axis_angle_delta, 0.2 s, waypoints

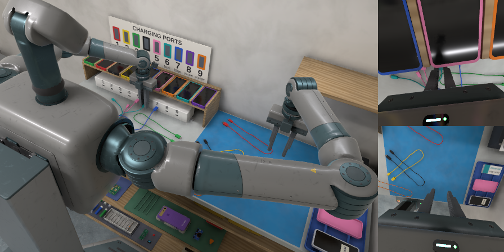R 501 -490 1099, 0 0 -100, -1 -100 0, 40. L 670 196 884, -1 0 -100, 0 -100 0, 15. Base. Camera -280 -501 1839, 66 31 -68, 47 -88 6

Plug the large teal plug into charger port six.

right position: 0.0 0.0 0.0
left position: 0.9 0.0 0.1; rotation: -0.09 -0.99 0.09 0.6; gripper: 0.0
base: 0.0 0.0 0.0
